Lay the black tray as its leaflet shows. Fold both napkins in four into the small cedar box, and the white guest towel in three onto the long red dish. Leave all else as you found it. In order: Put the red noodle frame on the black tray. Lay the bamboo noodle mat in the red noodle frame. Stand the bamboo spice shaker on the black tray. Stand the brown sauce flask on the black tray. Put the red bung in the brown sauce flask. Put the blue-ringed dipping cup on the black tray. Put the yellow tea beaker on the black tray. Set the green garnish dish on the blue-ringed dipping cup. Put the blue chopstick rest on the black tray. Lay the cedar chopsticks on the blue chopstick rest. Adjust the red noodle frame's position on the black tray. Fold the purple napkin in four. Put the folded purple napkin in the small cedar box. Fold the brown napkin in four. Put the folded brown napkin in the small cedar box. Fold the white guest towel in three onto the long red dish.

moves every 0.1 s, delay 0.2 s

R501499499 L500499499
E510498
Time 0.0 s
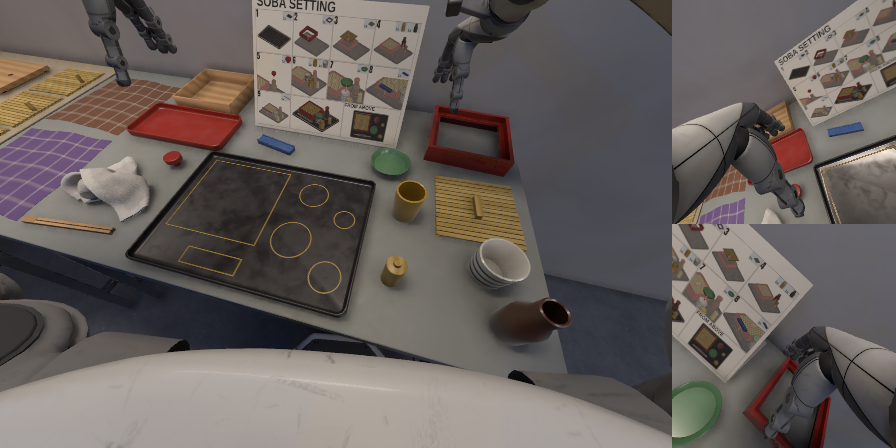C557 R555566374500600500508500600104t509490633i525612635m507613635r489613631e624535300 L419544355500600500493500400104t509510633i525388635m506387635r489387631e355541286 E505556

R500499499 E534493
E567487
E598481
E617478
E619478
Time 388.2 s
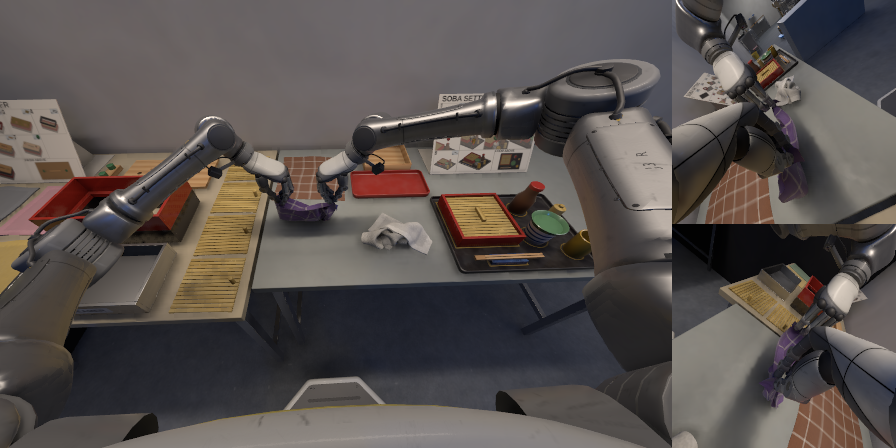C551 R495622372500600503400501494000t518544633i524559635m506552634r489552632e587540329 L455621369500600503400500495000t518453633i525438636m507440635r489445631e382589298 E497550

R502469497t501511496 L501468497t501490496
R502468497t501511496 L501468497t501490496
R502468495t501511496 L501468495t501490496
R502468492t501511496e503483495 L502469491t501489496
R502471487t501511496e504482494 L502473486t501489496
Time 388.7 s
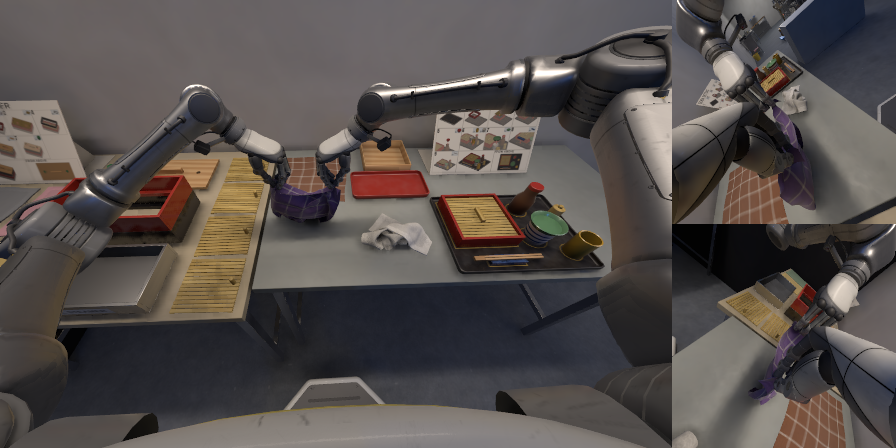C551 R496606371500600503400500494000t518544633i524559635m506552634r489552632e590531326 L455605368500600503400500495000t518453633i525438636m507440635r489445631e381582301 E497550

R503476480t501511496e508484492 L502478479t501490496
R503483474500500500500t501511496e510486491 L502484473t501490496
R503489471t501511496 L502489470500500500500t501490496
R503492469t501511496 L503493469t501489496
R503494468t501511496 L503495469t501489496
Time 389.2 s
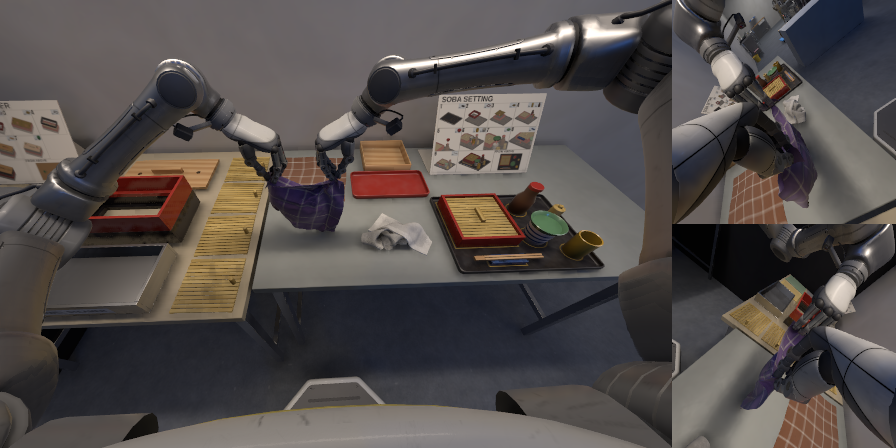C551 R497593361500600504400500495000t518544633i524559635m506552634r489552632e595520322 L456593358500600504400500494000t518453633i525438636m507440635r489445631e377576300 E497550

R503495469t501511496e509489491 L502495470t501490496
R503496471t501511496e507489492 L502495472500500500500t501490496
R502496475t501511496e507492493 L502496476t501489496
R502497482500500500500t501511496e505495495 L502497482t501489496
R501498488t501511496 L501498489t501490496
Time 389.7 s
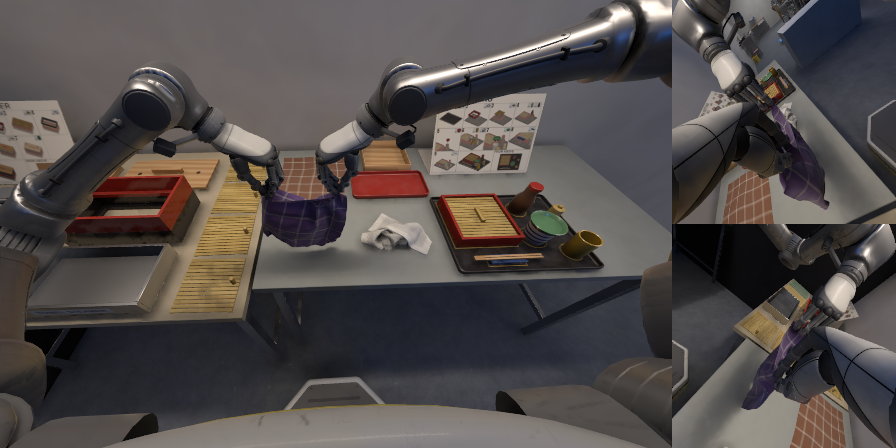C551 R498591345500600504400500495000t518544633i524559635m506552634r489552632e600513316 L457591343500600505400500494000t518453633i525438636m507440635r489445631e370576294 E497550

Rt501511496 L501499495t501490496
Rt501511496 Lt501490496
Rt501511496 Lt501489496
Rt501511496 Lt501489496
Rt501511496 Lt501490496
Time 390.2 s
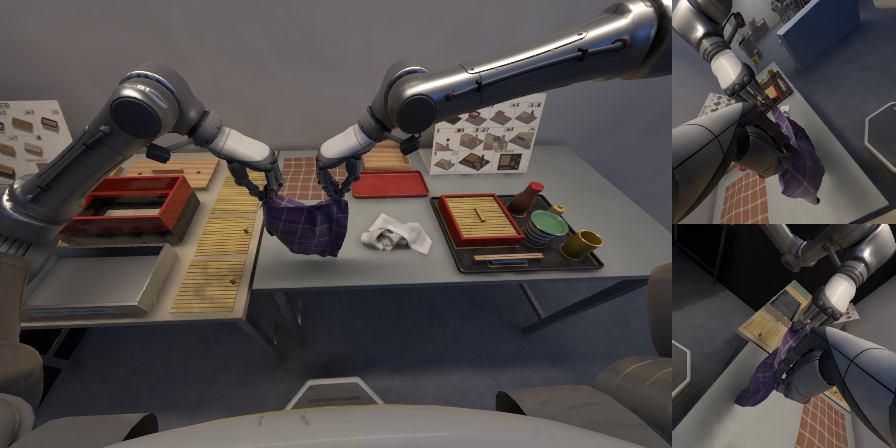C551 R498590342500600504400500495000t518544633i524559635m506552634r489552632e601511314 L458590339500600504400500494000t518453633i525438636m507440635r489445631e369576292 E497550

Rt501511496 Lt501490496
Rt501511496 Lt501490496
Rt501511496 L500499499t501489496
Rt501511496 Lt501489496
Rt501511496 Lt501490496
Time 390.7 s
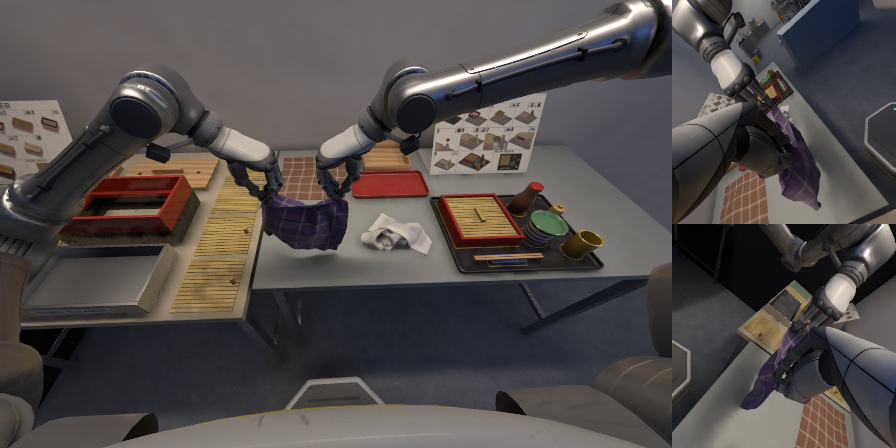C551 R498590342500600504400500495000t518544633i524559635m506552634r489552632e601511314 L458590339500600504400500494000t518453633i525438636m507440635r489445631e369576292 E497550

Rt501511496 Lt501490496
Rt501511496 Lt501490496
Rt501511496 Lt501489496
Rt501511496 Lt501489496
Rt501511496 Lt501490496
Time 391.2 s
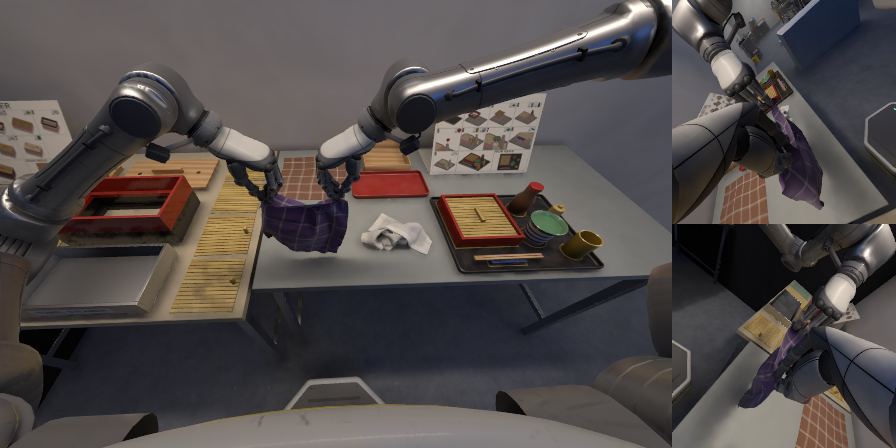C551 R498590342500600504400500495000t518544633i524559635m506552634r489552632e601511314 L457590339500600504400500494000t518453633i525438636m507440635r489445631e369576292 E497550

Rt501511496 Lt501490496
Rt501511496 Lt501490496
Rt501511496 Lt501489496
Rt501511496 Lt501489496
Rt501511496 Lt501490496
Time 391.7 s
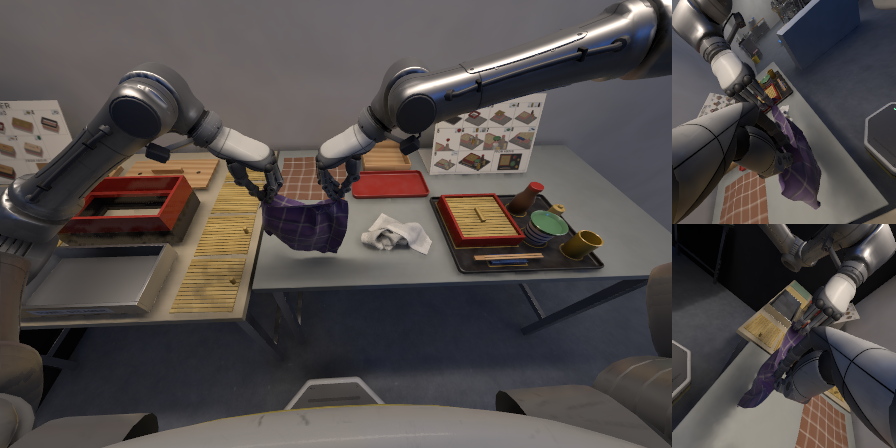C551 R498590342500600504400500495000t518544633i524559635m506552634r489552632e601511314 L457590339500600504400500494000t518453633i525438636m507440635r489445631e369576292 E497550

Rt501511496 Lt501490496
Rt501511496 Lt501490496
Rt501511496 Lt501489496
Rt501511496 Lt501489496
Rt501511496 Lt501490496
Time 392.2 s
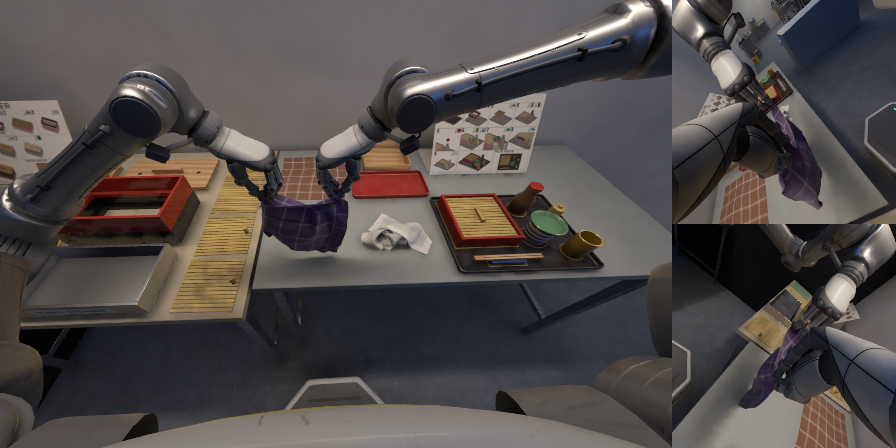C551 R498590342500600504400500495000t518544633i524559635m506552634r489552632e601511314 L457590339500600504400500494000t518453633i525438636m507440635r489445631e369576292 E497550

Rt501511496 Lt501490496
Rt501511496 Lt501490496
R501503499t501511496 L501503499t501489496
R501508500t501511496 L501509498t501489496
R501514502t501511496 L501515498t501490496
R501518503t501511496 L501520499t501490496
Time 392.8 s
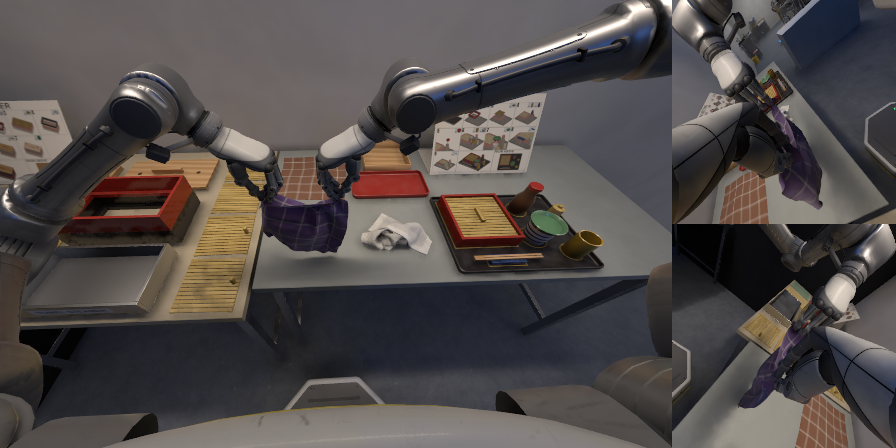C551 R499590342500600504400500495000t518544633i524559635m506552634r489552632e601511315 L457590339500600504400500494000t518453633i525438636m507440635r489445631e369576292 E497550

R500520507t501511496 L501524500t501490496
R500520513t501511496 L501526500t501489496
R500516518t501511496e493514509 L501525505t501489496
R500511521t501511496e492513509 L500522512t501490496
R500507524t501511496e492514509 L500516519t501490496
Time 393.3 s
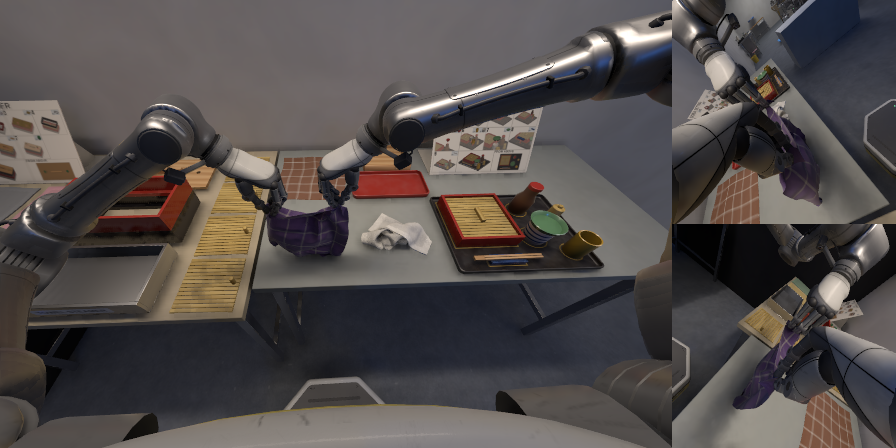C551 R499600346500600504400500495000t518544633i524559635m506552634r489552632e600517318 L458602339500600504400500494000t518453633i525438636m507440635r489445631e369583289 E497550

R499506525t501511496e492515509 L500511523t501490496
R499505525t501511496e491515509 L499508525t501490496
R499504524t501511496e491514508 L499505526t501489496
R500503524t501511496e490514508 L499504527t501489496
R499503525t501511496e489515508 L499504527t501490496
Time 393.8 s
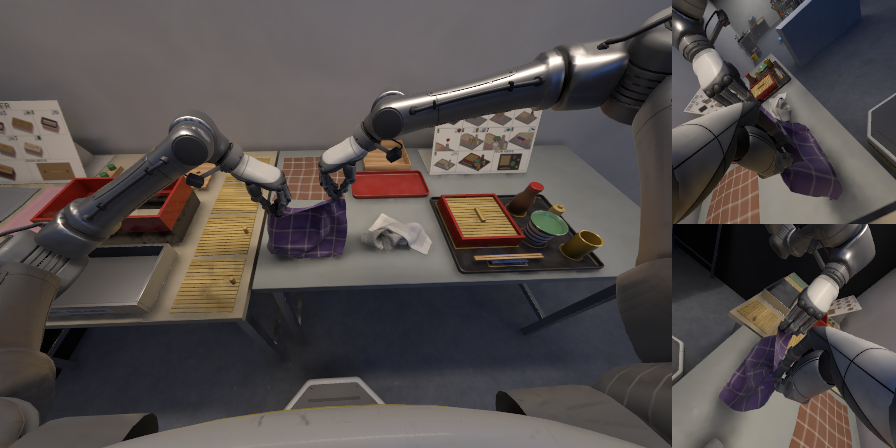C551 R498605359500600503400500495000t518544633i524559635m506552634r489552632e596525323 L457611350500600503400500494000t518453633i525438636m507440635r489445631e373587291 E497550

R499504525t501511496e488514508 L499503527t501490496
R499506524t501511496 L499504526t501490496
R500509523t501511496 L499505525t501490496
R499511521t501511496 L499509525t501489496
R500514520t501511496 L500511524t501489496
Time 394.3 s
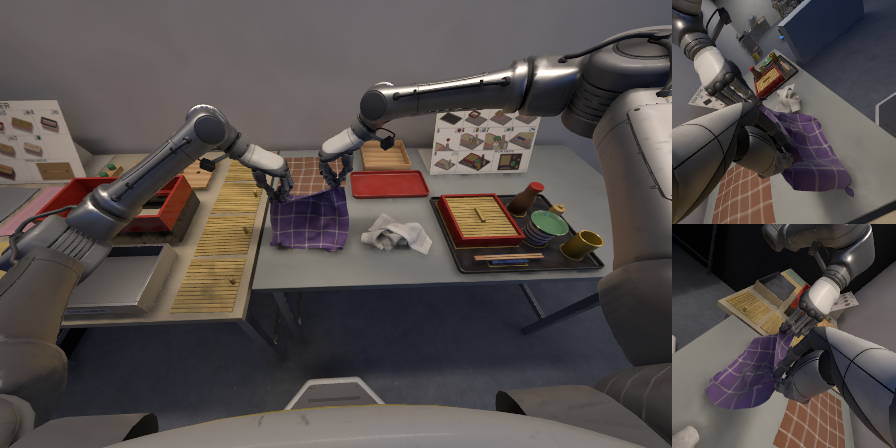C551 R497608373500600503400500495000t518544633i524559635m506552634r489552632e590532326 L456614365500600503400500495000t518453633i525438636m507440635r489445631e380586299 E497550

R500516519t501511496 L499514522t501490496
R499518518t501511496 L499516521t501490496
R499518516t501511496e483518506 L500517519t501490496
R500518513t501511496e484517506 L500518516t501489496
R500517510t501511496e486517505 L500517513t501489496
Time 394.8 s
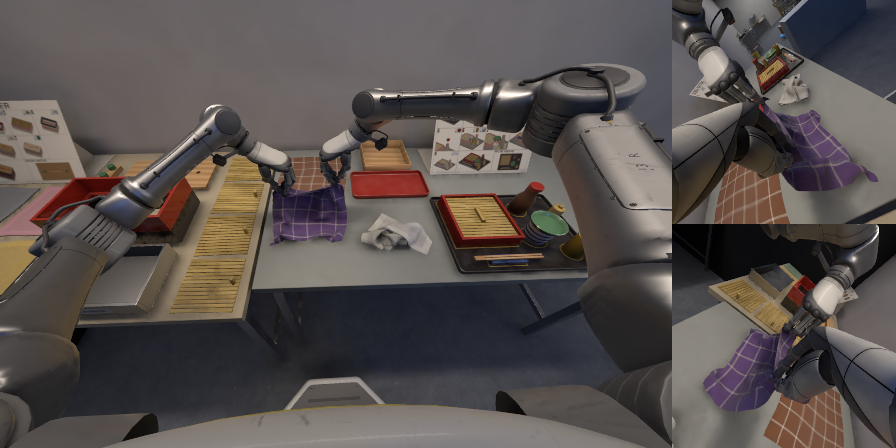C551 R497617385500600503400500494000t518544633i524559635m506552634r489552632e583542330 L456621379500600503400500495000t518453633i525438636m507440635r489445631e388586304 E497550

R500513507t501511496 L500513509t501490496
R500509505t501511496 L500510506t501490496
R500504502t501511496 L500504503t501490496
Rt501511496 Lt501489496
Rt501511496 Lt501489496
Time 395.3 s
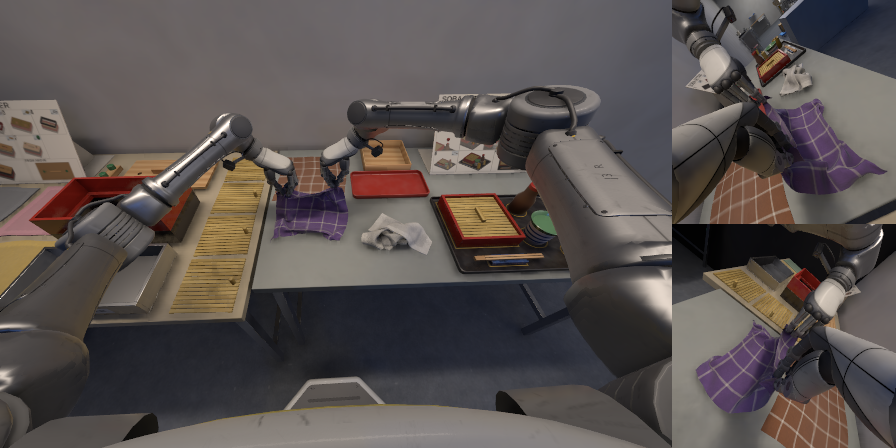C551 R496625391500600503400500495000t518544633i524559635m506552634r489552632e578548331 L455630386500600503400500494000t518453633i525438636m507440635r489445631e394588307 E497550

Rt501511496 Lt501490496
R501499499t501511496 Lt501490496
Rt501511496 Lt501490496
Rt501511496 Lt501489496
Rt501511496 Lt501489496
R500494496t501511496 L500494497t501490496
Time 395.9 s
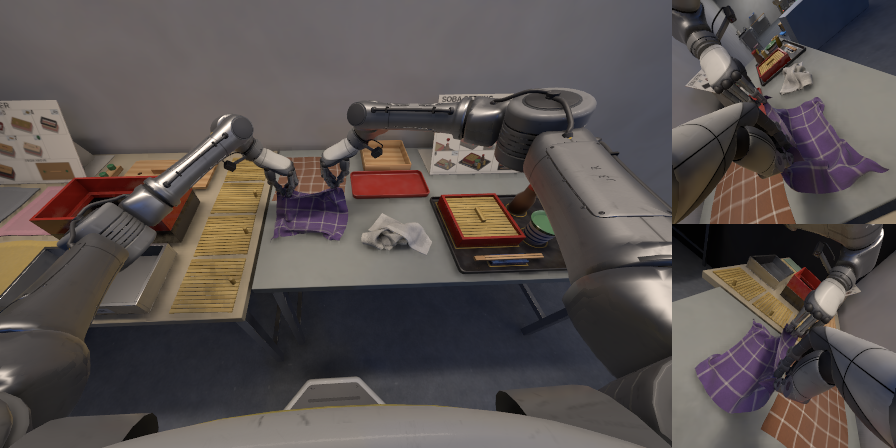C551 R496626391500600504400500495000t518544633i524559635m506552634r489552632e578549332 L455631386500600504400500494000t518453633i525438636m507440635r489445631e394588307 E497550

R501488494t501511496 L500489494t501490496
R501481491t501511496 L501482491499500500500t501490496
R502475489499500501500t501511496 L501476488t501489496
R502470487t501511496e507482497 L502470486499500500500t501489496
R502468485498500500500t501511496 L502468485t501490496
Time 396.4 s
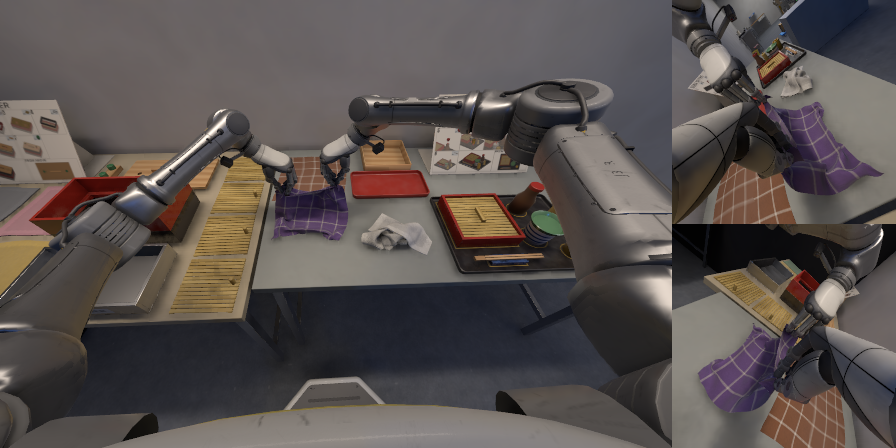C551 R496620389500600504400500495000t518544633i524559635m506552634r489552632e580546331 L455625384500600503400500494000t518453633i525438636m507440635r489445631e392587307 E497550

R501466484t501511496 L502467485498500500500t501490496
R502466484t501511496 L501468484t501490496
R503468481498500500500t501511496 L502470480498500500500t501490496
R502471477t501511496e508481494 L502472477497500500500t501489496
R502475474496500500500t501511496e507483494 L502476474495500500500t501489496
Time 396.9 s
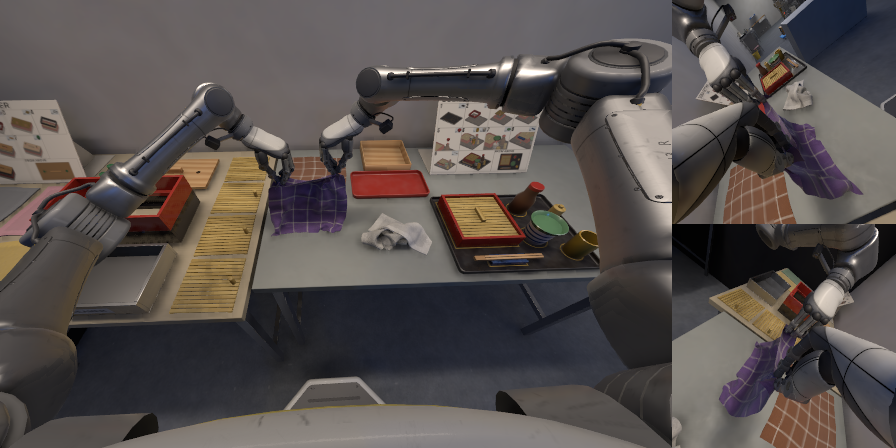C551 R497602381500600502400500495000t518544633i524559635m506552634r489552632e586534328 L456608376500600501400500494000t518453633i525438636m507440635r489446631e387581306 E497550

R502479471493500500500t501511496e507489495 L502481470493500499500t501490496
R502484469492500500500t501511496e508493495 L502486468492500499500t501490496
R502488467492500499500t501511496e507493495 L502489467492501500500t501490496
R502491465491500499500t501511496e507495495 L502491466492501500500t501489496
R502492465491500500500t501511496e508496495 L502492465491500499500t501489496
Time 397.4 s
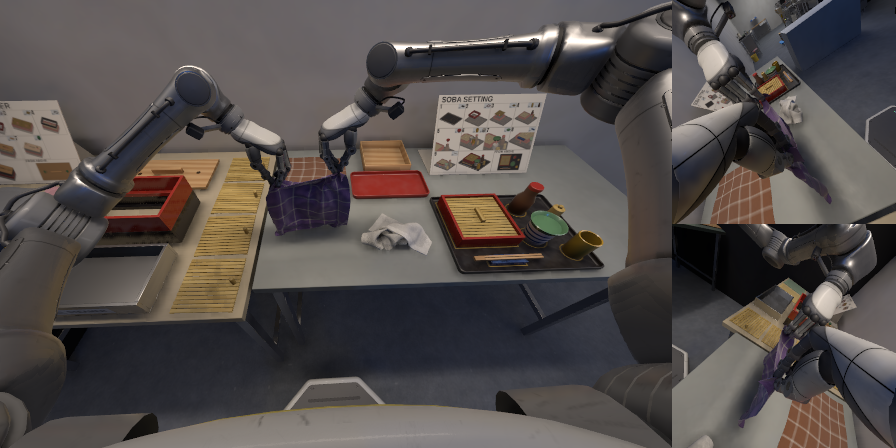C551 R498591366500600492400499495000t518544633i524559635m506552634r489552632e593525324 L457598360500600491400500494000t518453633i525438636m507440635r489446631e381578303 E497550

R502494465492500500500t501511496e508497495 L502494465491500499500t501490496
R503495464492500500500t501511496e507498496 L502496465491500499500t501490496e490498492
R503497464491499500500t501511496e507499496 L502497465491500500500t501490496e490499491
R502498464491499499500t501511496 L502498465491500500500t501489496
R502499465491500499500t501511496 L502500465491500499500t501489496
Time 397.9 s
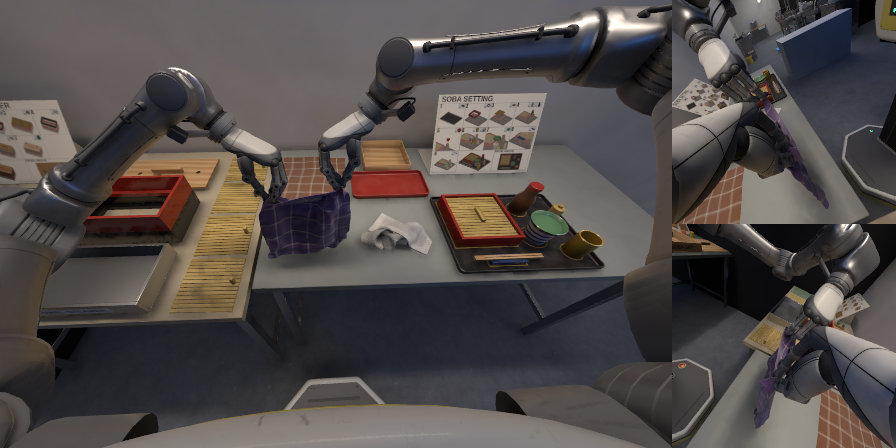C551 R499588346500597478400499495000t518544633i524559635m506552634r489552632e598520320 L458594341501597477400500494000t518453633i525438636m507440635r489446631e375577298 E497550

R502500465491500500500t501511496 L502501465491500499500t501490496
R502501464491500500500t501511496 L502501465491500499500t501490496
R502501464491500500500t501511496e503500498 L503501465491500499500t501489496
R502501465492500500500t501511496 L503501464491500499500t501489496
R502500465492500499500t501511496 L502501465491500500500t501490496
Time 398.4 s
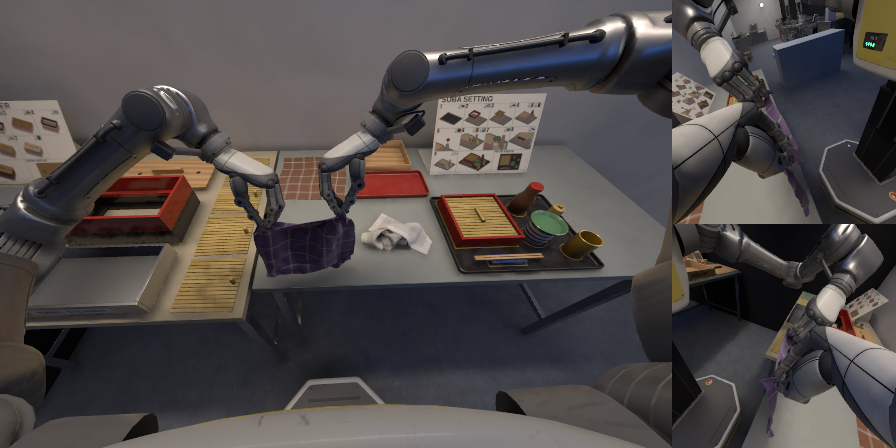C551 R500588326502593462400500495000t518544633i524559635m506552634r489552632e602520318 L459594322502593462400500494000t518453633i525438636m507440635r489446631e369578292 E497550

R502500466492500499500t501511496 L502501467492500500500t501490496
R502501470492500500500t501511496 L502501471493500499500t501489496
R502501476494500500500t501511496 L501501477494500499500t501489496
R502500483496500500500t501511496e500501500 L501500483495500500500t501490496
R501500490t501511496 L501500490t501490496
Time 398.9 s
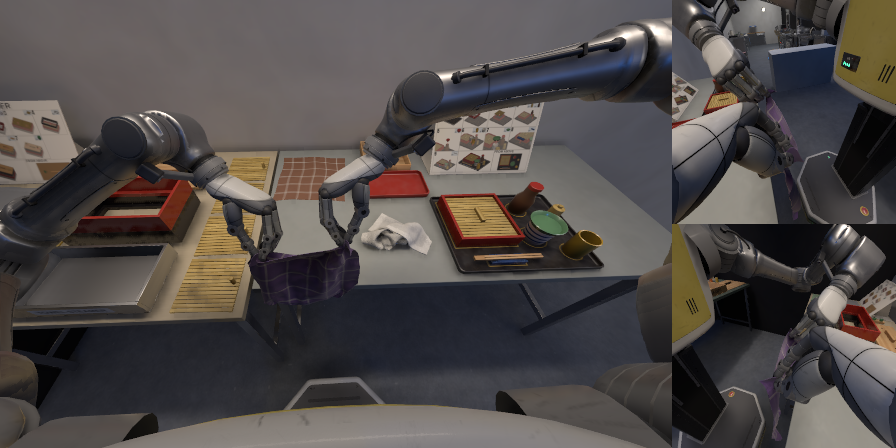C551 R501588309502586450400500495000t518544633i524559635m506552634r489552632e605520316 L460595305503587450400500494000t518453633i525438636m507440635r489446631e365580286 E497550

R501500496499500500500t501511496 L501499495t501490496
Rt501511496 Lt501489496
R500499499t501511496 Lt501489496
Rt501511496 Lt501490496
Rt501511496 Lt501490496
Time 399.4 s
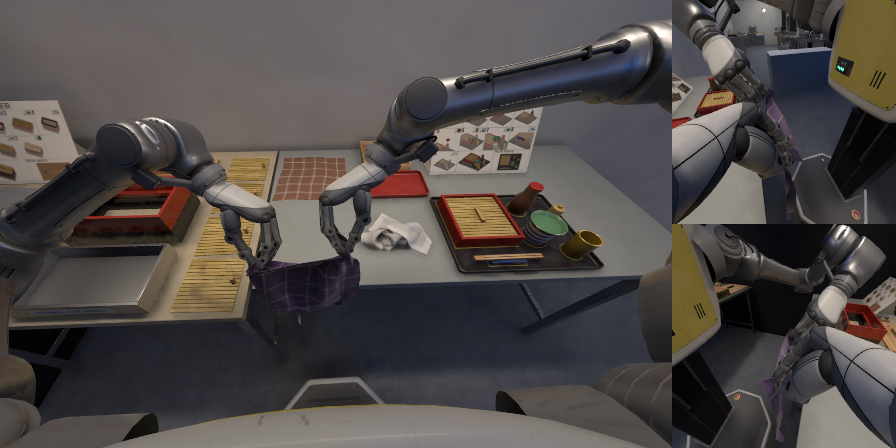C551 R502589305502585447400500495000t518544633i524559635m506552634r489552632e606520315 L460595301503585447400499494000t518453633i525438636m507440635r489446631e364580284 E497550

Rt501511496 Lt501489496
Rt501511496 Lt501489496
Rt501511496 Lt501490496
Rt501511496 Lt501490496
Rt501511496 Lt501490496
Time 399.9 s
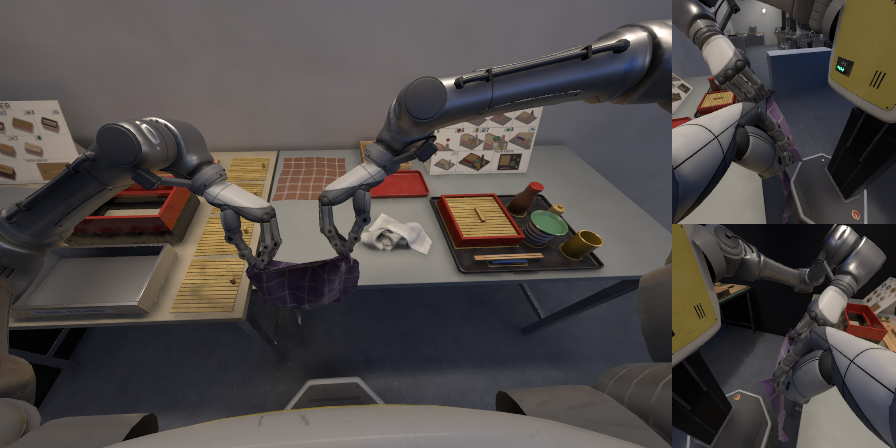C551 R501588305502585447400500495000t518544633i524559635m506552634r489552632e606520316 L460595301503585447400499494000t518453633i525438636m507440635r489446631e364580284 E497550

Rt501511496 Lt501489496
Rt501511496 Lt501489496
Rt501511496 Lt501490496
Rt501511496 Lt501490496
Rt501511496 Lt501490496
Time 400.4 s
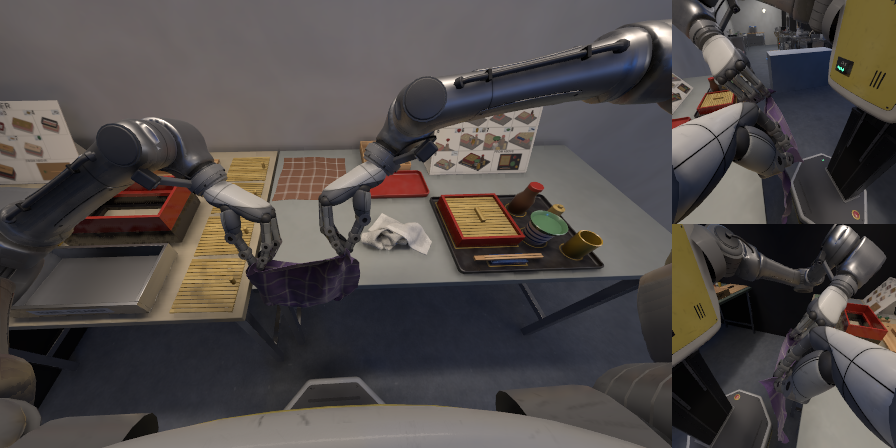C551 R501588305502585447400500495000t518544633i524559635m506552634r489552632e606520316 L460595301503585447400499494000t518453633i525438636m507440635r489446631e364580284 E497550

Rt501511496 Lt501489496
Rt501511496 Lt501489496
Rt501511496 Lt501490496
Rt501511496 Lt501490496
Rt501511496 Lt501490496
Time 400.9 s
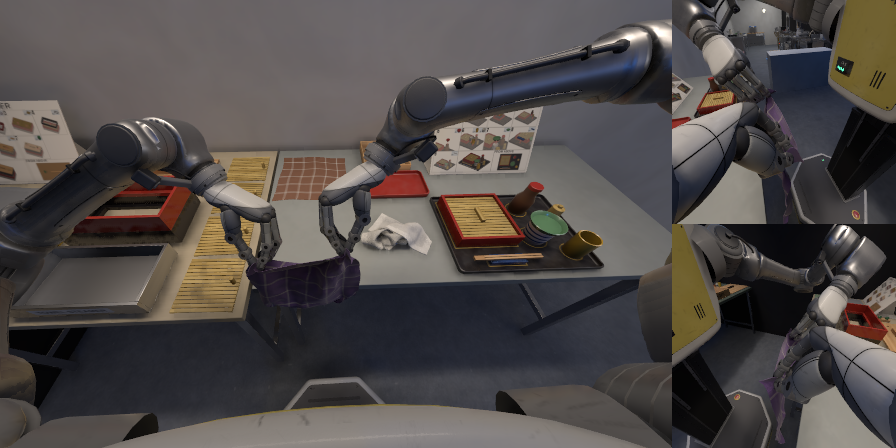C551 R501588305502585447400500495000t518544633i524559635m506552634r489552632e606520316 L460595301503585447400499494000t518453633i525438636m507440635r489446631e364580284 E497550

Rt501511496 Lt501489496
Rt501511496 Lt501489496
R501502499t501511496 L501502499t501490496
R501507499t501511496 L501507499t501490496
R501513499t501511496 L500513499t501490496
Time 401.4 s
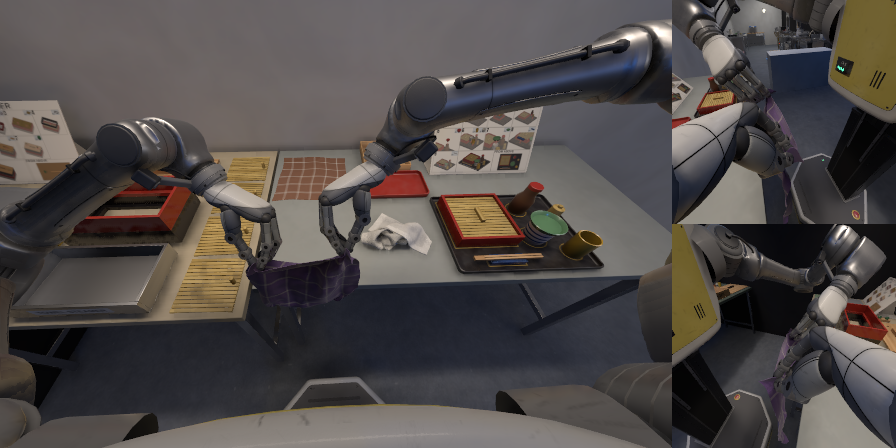C551 R501589305502585447400500495000t518544633i524559635m506552634r489552632e606520316 L460595301503585447400499494000t518453633i525438636m507440635r489446631e364580284 E497550

R500518499t501511496 L500518500t501489496
R500522499t501511496 L501522500t501489496
R501526499t501511496e495513507 L501525499t501490496
R501527499t501511496e494513507 L500527499t501490496
R501527499t501511496e494516507 L500528499t501490496
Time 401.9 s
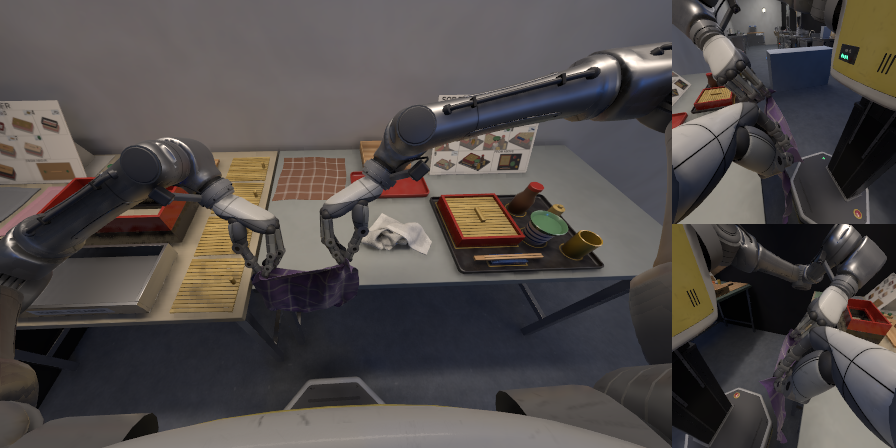C551 R502598305503585447400500495000t518544633i524559635m506552634r489552632e605525318 L461605301503585447400499494000t518453633i525438636m507440635r489446631e364585282 E497550

R500527500t501511496e494517507 L501527501500500499500t501489496
R501527502t501511496e493516507 L501526504t501489496
R501522509502500500500t501511496e494515506 L500521510503500500500t501490496
R500513517505500500500t501511496e496509504 L500512517506500500500t501490496
R499504523508500500500t501511496e497501502 L499503523508500501500t501490496
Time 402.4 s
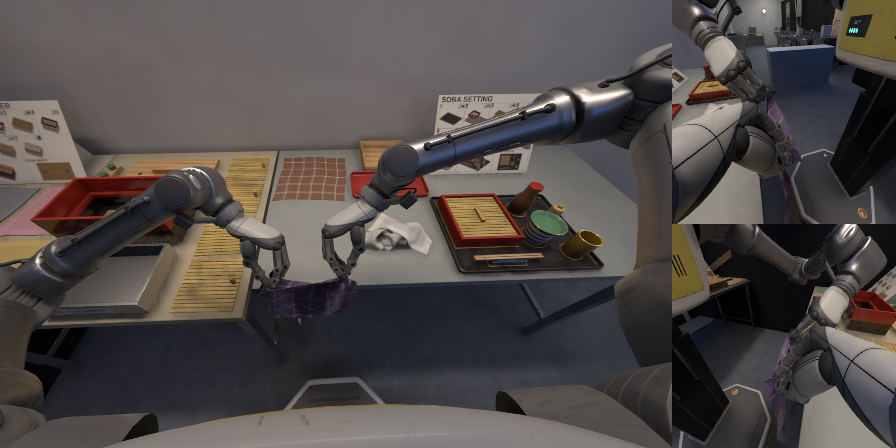C551 R502613307503585447400500495000t518544633i524559635m506552634r489552632e602532321 L461620303503584447400500494000t518453633i525438636m507440635r489446631e366593278 E497550

R499499525508500501500t501511496e495497502 L499498526508500501500t501489496
R499497526508500501500t501511496e495497502 L499496526508500500500t501489496
R499496526508500500500t501511496 L499496526508500500500t501490496
R499496526508500500500t501511496 L499496525508500501500t501490496
R499496526508500501500t501511496 L499496525508500501500t501490496
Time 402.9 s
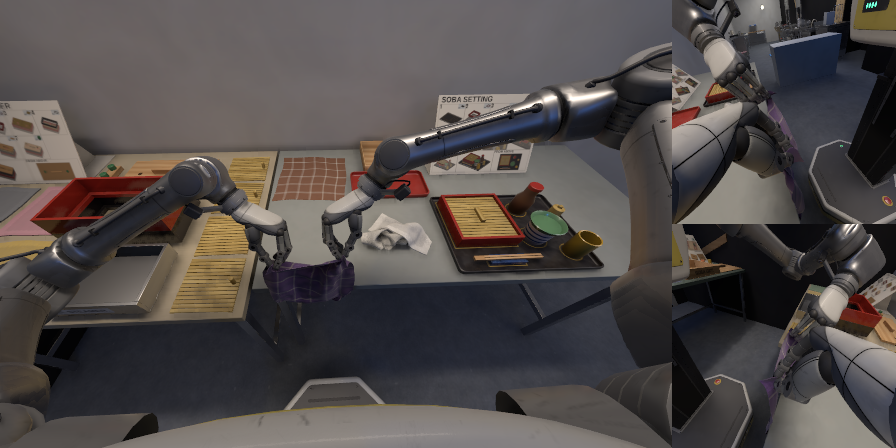C551 R501616321502591458400500494000t518544633i524559635m506552634r489552632e600533322 L460621317503591458400501495000t518453633i525438636m507440635r489446631e369594282 E497550

R499495525507500501500t501511496 L499496526507500501500t501489496
R499495525507500500500t501511496e493497503 L499495526507500500500t501489496
R499495526507500500500t501511496 L500495525508500500500t501490496
R499495526507500500500t501511496 L499495525508500501500t501490496
R500495525507500500500t501511496 L499495525507500501500t501489496
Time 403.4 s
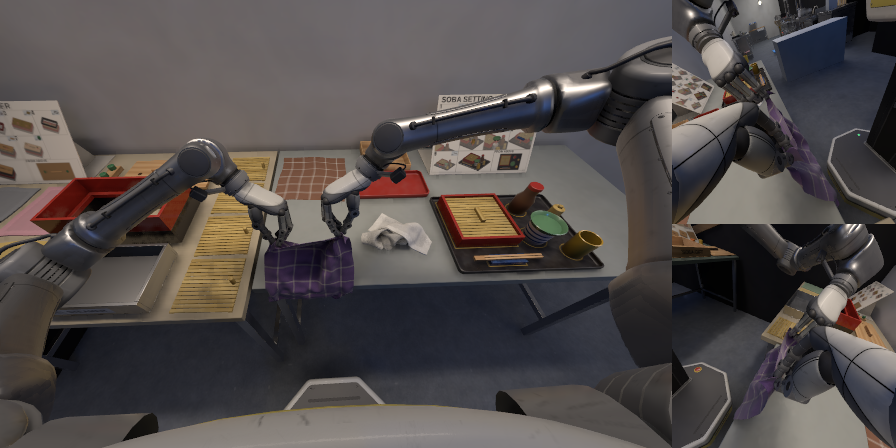C551 R500614336502596471400500494000t518544633i524559635m506552634r489552632e598532323 L459620332502596471400501495000t518453633i525438636m507440635r489446631e372591288 E497550

R499495525508500501500t501511496 L499495526507500500500t501489496
R499495526508500501500t501511496e494501503 L500495525507500500500t501490496
R499496526507500500500t501511496e491499504 L499496525507500501500t501490496
R499497526507500500500t501511496 L499497526507500501500t501489496
R499499525507501500500t501511496 L499498526507500500500t501489496
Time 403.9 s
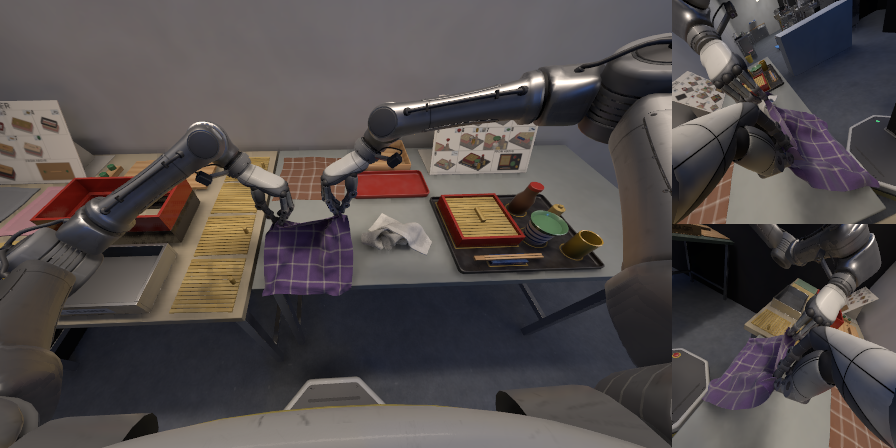C551 R499611351501599483400500494000t518544633i524559635m506552634r489552632e596531324 L458617347501599483400500495000t518453633i525438636m507440635r489446631e376589293 E497550

R499500525507501500500t501511496 L499499526507500500500t501490496
R499500526507500501500t501511496 L499500526507500501500t501490496
R499501526506500501500t501511496e491509505 L499501525507500501500t501489496
R500503525506500500500t501511496e488507506 L499504525506500500500t501489496
R499507524505500500500t501511496e488511506 L499508524505499500500t501489496
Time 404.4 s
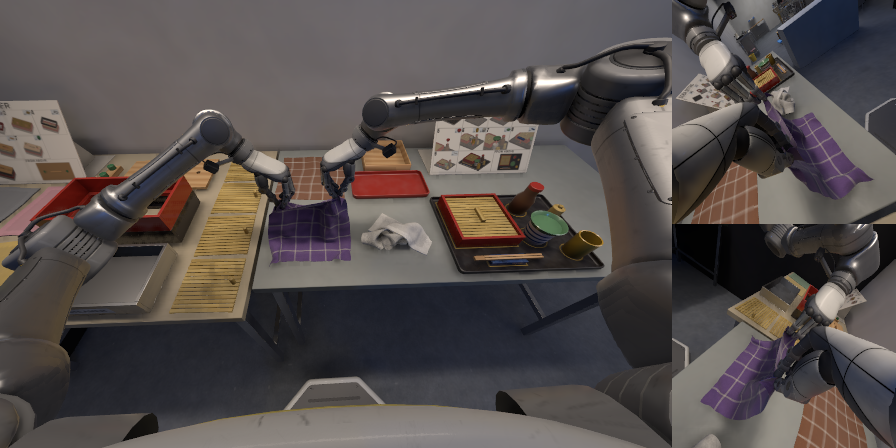C551 R498612367500600495400500495000t518544633i524559635m506552634r489552632e592533326 L457617363500600495400500495000t518453633i525438636m507440635r489446631e381587299 E497550

R499511523504500500500t501511496e486516508 L499511523505499500500t501490496
R499515521503500500500t501511496e486518507 L500514521t501490496
R500518520503500500500t501511496e485519507 L500517519503500501500t501489496
R500519517t501511496 L500519517t501489496
R500518513t501511496 L499518514t501490496
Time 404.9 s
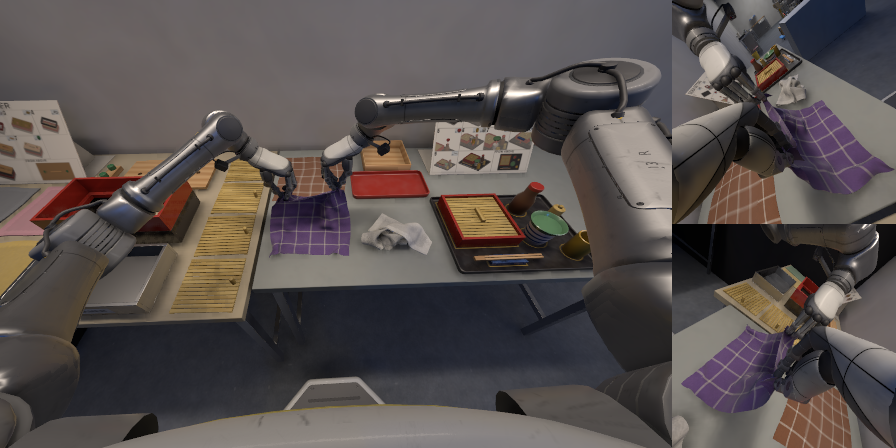C551 R497618380500600502400500494000t518544633i524559635m506552634r489552632e586539329 L457624376500600502400501495000t518453633i525438636m507440635r489446631e387588303 E497550

R500515510t501511496 L500515510t501490496
R500512507t501511496 L500511506501500500500t501489496
R500506504t501511496 L500506503t501489496
R500502500t501511496 L500502500t501489496
Rt501511496 Lt501490496
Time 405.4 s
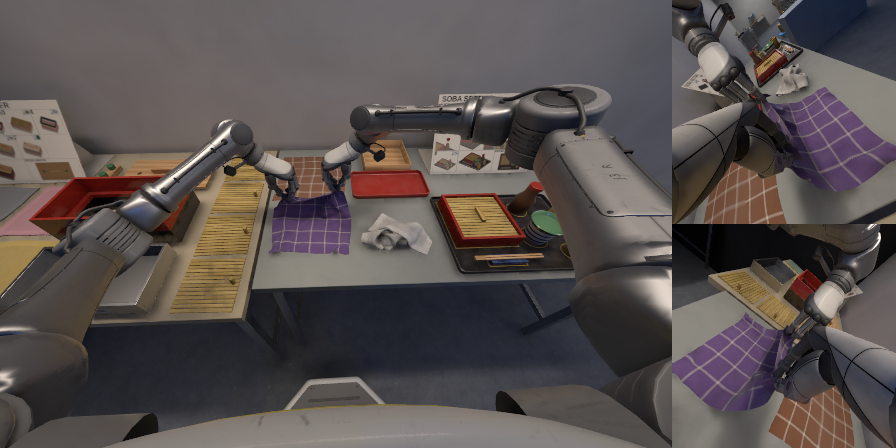C551 R497626387500600503400500494000t518544633i524559635m506552634r489552632e581547331 L456632383500600503400500495000t518453633i525438636m507440635r489446631e392590305 E497550

R501499498501500500500t501511496 Lt501490496
Rt501511496 Lt501489496
Rt501511496 Lt501489496
R500499499t501511496 Lt501489496
Rt501511496 Lt501490496
Rt501511496 Lt501490496
R500499498t501511496 Lt501489496
